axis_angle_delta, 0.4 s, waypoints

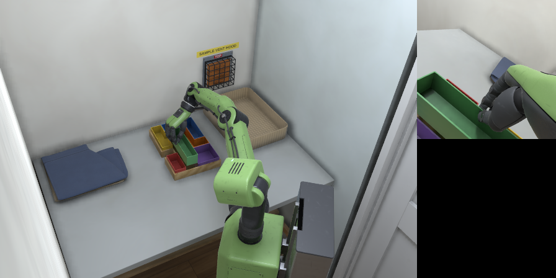R 422 -572 101, 1 19 -98, 64 75 16, 0, tips 17 41 123, 21 53 126, 4 50 124, -12 47 121. Base. Camera 30 756 1305, 14 -74 -65, -98 -21 2

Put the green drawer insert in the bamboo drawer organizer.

position: 0.0 0.0 -1.1; rotation: -0.64 0.76 -0.10 0.8; gripper: 0.0; thumb: 0.1 3.4 -1.9; index: -0.3 -2.5 -1.3; middle: 0.1 -0.9 -0.5; ring: 0.1 -0.4 -0.2
